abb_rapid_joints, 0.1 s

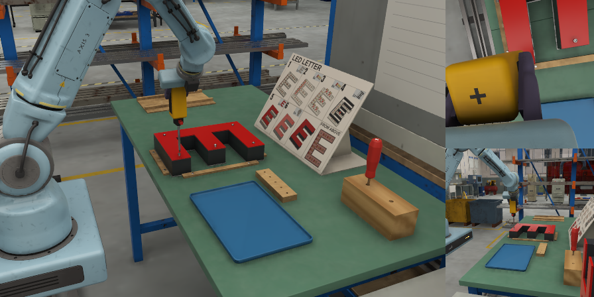R joints -1 27 29 111 27 40 75, 479 290 245, 0 59 -81, 100 1 0, 41. Torso joints 578. Base. Camera 127 -834 622, 35 84 -42, 92 -38 1
MoveAbsJ [-0.9,26.6,28.6,111.5,27.4,39.8,74.9], vmax, fine, tool0;
g_MoveTo 41.3;
Set_torso [578.3];
Set_base [0.0,0.0,0.0];

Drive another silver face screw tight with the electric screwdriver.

MoveAbsJ [-0.8,26.6,28.7,112.0,27.8,39.5,74.7], vmax, fine, tool0;
g_MoveTo 31.8;
